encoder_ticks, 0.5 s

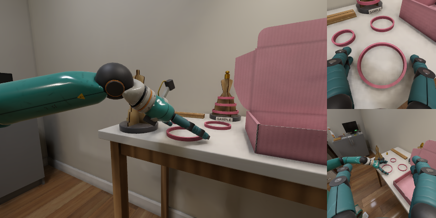R joints 2 91 90 144 -67 56 -56, 336 -187 371, 70 65 -29, 67 -74 -6, 126, tips 0 -75 146, 12 74 147, -12 74 147. L joints 73 52 -45 117 -140 51 -63, 579 5 25, 59 -61 -53, -75 -66 -8, 126, tips 0 74 145, 12 -72 147, -12 -73 146. Torso joints 352. Base. Head 8 8. Camera 183 13 133, 98 14 -14, 14 -99 0
2068,3079,3072,3684,1286,2683,1405,126,0,-75,146,12,74,147,-12,74,147,2875,2635,1535,3378,450,2626,1326,126,0,74,145,12,-72,147,-12,-73,146,352,0,0,2048,2139,2140

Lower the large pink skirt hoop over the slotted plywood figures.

2068,3079,3072,3684,1286,2682,1404,126,0,-75,146,12,74,147,-12,74,147,2866,2628,1529,3367,439,2615,1322,126,0,73,146,12,-73,146,-12,-73,146,352,0,0,2048,2138,2139
